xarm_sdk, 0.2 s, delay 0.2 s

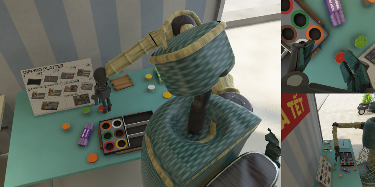R 701 9 924, -2 14 -99, 100 9 0, 75. Base. Camera -192 350 2039, 55 -38 -74, -60 -80 -3
arm.set_servo_cartesian([701.3, 8.7, 924.1, -179.8, -8.2, 94.9])
arm.set_gripper_position(571)
base.move(0.0, 0.0, 0.0)

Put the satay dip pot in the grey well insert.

arm.set_servo_cartesian([765.8, -5.0, 887.6, -180.2, -0.5, 68.1])
base.move(0.1, 0.0, 0.0)
